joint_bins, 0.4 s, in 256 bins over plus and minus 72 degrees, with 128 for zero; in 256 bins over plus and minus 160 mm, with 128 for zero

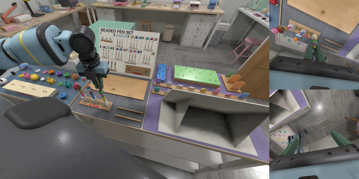R joints 25 116 19 103 120 -99 20, 389 -467 352, 0 0 -100, 0 -100 0, 110. L joints 113 75 -81 125 93 -95 75, 398 351 160, -1 0 -100, 42 -91 0, 12. Torso joints 402. Base. Head 30 48. Camera 184 39 514, 58 33 -74, 50 -87 0

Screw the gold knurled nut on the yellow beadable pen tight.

128 128 128 128 128 128 128 255 124 128 133 128 128 126 41 23 128 128 128 128 128 128
